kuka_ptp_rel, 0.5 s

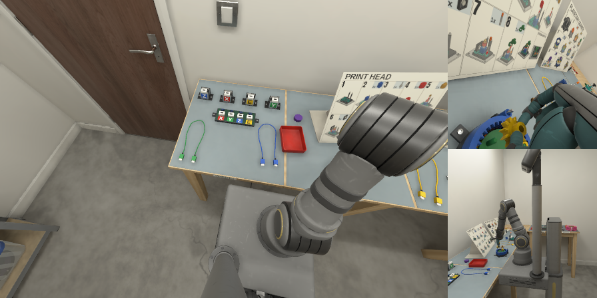R joints -4 17 -44 132 -114 6 138, 362 -278 87, 2 -6 -100, 50 -86 7, 5, tips 15 26 90, 16 48 92, 5 38 53. Torso joints 595. Base. Camera 2 171 686, 46 9 -89, 19 -98 0

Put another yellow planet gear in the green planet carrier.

PTP_REL {A1 -0.26, A2 0.19, A3 -0.22, A4 -0.11, A5 -0.27, A6 -0.10, A7 0.42}
GRIP(0.0)
